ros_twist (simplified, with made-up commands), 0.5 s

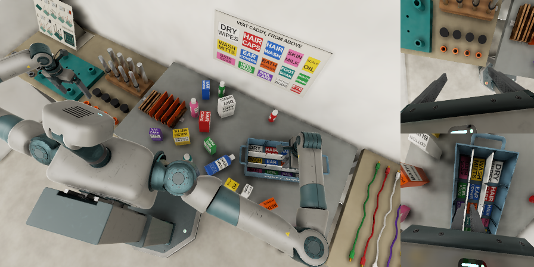R 305 -645 905, 1 0 -100, 100 8 1, 16. L 400 430 1005, 0 0 -100, 0 -100 0, 128. Base. Camera -82 -362 1890, 41 13 -90, 24 -97 -3

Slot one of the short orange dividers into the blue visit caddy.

right_twist: {linear: {x: 0.076, y: 0.255, z: 0.046}, angular: {x: 0.00, y: 0.00, z: -0.70}}
right_gripper: {position: 0.026}
left_twist: {linear: {x: 0.000, y: 0.001, z: 0.000}, angular: {x: 0.00, y: 0.00, z: 0.00}}
left_gripper: {position: 0.128}
cmd_vel: {linear: {x: 0.000, y: 0.000}, angular: {z: 0.000}}
